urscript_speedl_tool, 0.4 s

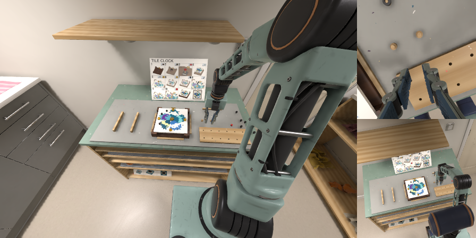R 185 543 456, 0 100 -1, 98 0 -22, 24. Base. Camera 1491, 0 76 65, 100 0 0

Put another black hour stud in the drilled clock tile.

speedl(in_tool([0.063, 0.280, 0.010, 0.00, 0.00, 0.00]), a=5)
rq_move(210)
set_base([0.000, 0.000, 0.000])
